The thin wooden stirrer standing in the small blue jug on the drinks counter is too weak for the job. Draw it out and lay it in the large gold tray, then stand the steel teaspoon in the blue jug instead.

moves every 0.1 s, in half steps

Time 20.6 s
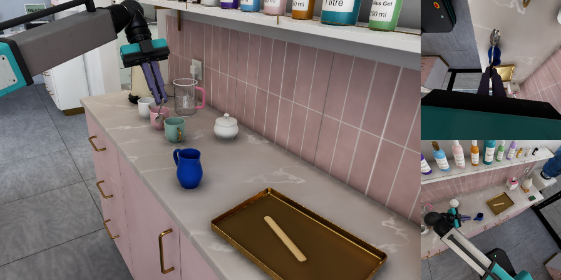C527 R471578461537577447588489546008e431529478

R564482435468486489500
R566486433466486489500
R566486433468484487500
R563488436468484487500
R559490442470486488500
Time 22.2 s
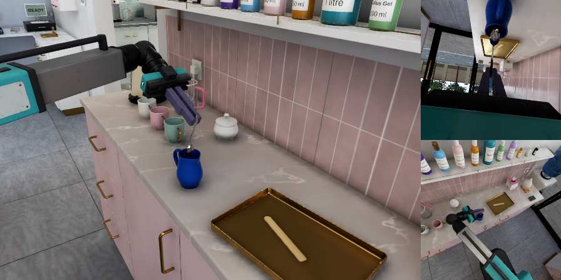C527 R493584438556545431578500563008e439554466

R500580500
R499574502
R500558500
R500536500
R500518500
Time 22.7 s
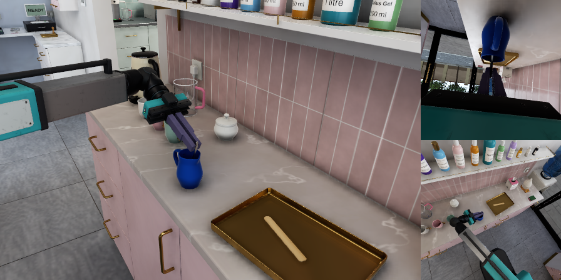C527 R493601438556545431578500563008e439568466

hold
hold
hold
R500498500500500500522
hold
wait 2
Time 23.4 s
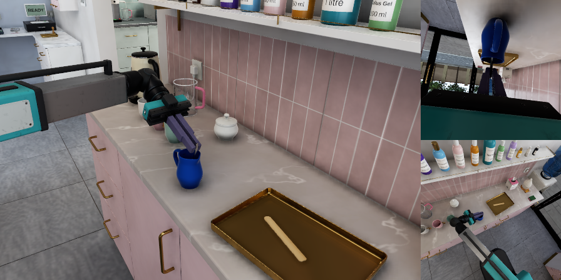C527 R493602438556545431578500563008e439569466

hold
hold
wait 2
R494492506
R483476520
R475458532500500500516
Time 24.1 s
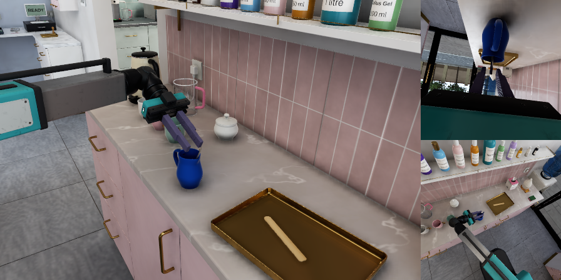C527 R492600440556545431578500563030e437567468

R471442537
R469432536500500500533
R470430534
R475440530500500500523
R482456522
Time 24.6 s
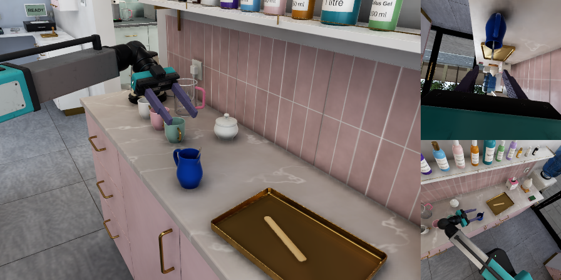C527 R484583449556546431577500563070e431552476

R492474512
R496488505
hold
hold
hold
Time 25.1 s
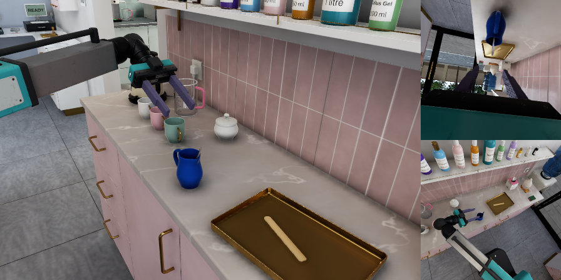C527 R483580451556546431578500563070e430549478

hold
hold
hold
hold
hold
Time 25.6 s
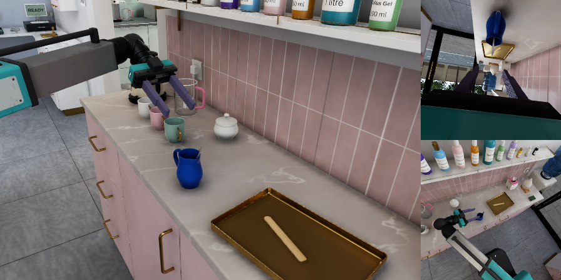C527 R483580451556546431578500563070e430549478

done
